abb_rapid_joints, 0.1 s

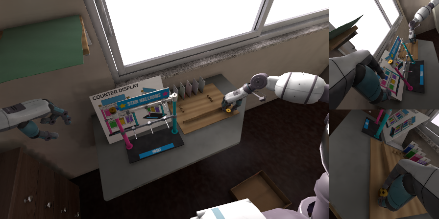R joints 95 55 -85 94 102 -48 -47, 718 -221 30, 1 -1 -100, 27 96 0, 12, tips 22 36 154, 23 82 155, 9 54 91. L joints 120 104 -74 105 127 -71 -45, 508 584 418, 15 -14 -98, -69 70 -21, 20, tips 22 -30 153, 23 -86 155, 8 -54 93. Torso joints 430. Base. Camera 132 279 865, 63 -9 -77, -21 -98 -5
T_ROB_R: MoveAbsJ [95.4,55.4,-85.1,94.4,102.1,-48.4,-47.0], vmax, fine, tool0;
T_ROB_R: g_MoveTo 11.6;
T_ROB_R: Set_thumb [21.5,35.9,153.6];
T_ROB_R: Set_index [23.2,81.6,154.8];
T_ROB_R: Set_middle [8.7,54.1,91.2];
T_ROB_L: MoveAbsJ [120.1,104.3,-74.2,105.0,127.4,-71.1,-44.6], vmax, fine, tool0;
T_ROB_L: g_MoveTo 19.9;
T_ROB_L: Set_thumb [21.7,-29.9,153.0];
T_ROB_L: Set_index [22.8,-86.2,154.7];
T_ROB_L: Set_middle [8.3,-54.2,93.5];
Set_torso [429.6];
Set_base [0.0,0.0,0.0];

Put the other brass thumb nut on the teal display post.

T_ROB_R: MoveAbsJ [95.4,55.5,-85.1,94.5,102.1,-48.5,-46.9], vmax, fine, tool0;
T_ROB_R: g_MoveTo 0.0;
T_ROB_R: Set_thumb [22.3,47.1,150.8];
T_ROB_R: Set_index [24.0,70.3,152.1];
T_ROB_R: Set_middle [8.7,54.1,87.2];
T_ROB_L: g_MoveTo 20.1;
T_ROB_L: Set_thumb [21.8,-29.9,153.1];
T_ROB_L: Set_index [22.7,-86.5,154.8];
Set_base [0.0,-0.1,0.0];
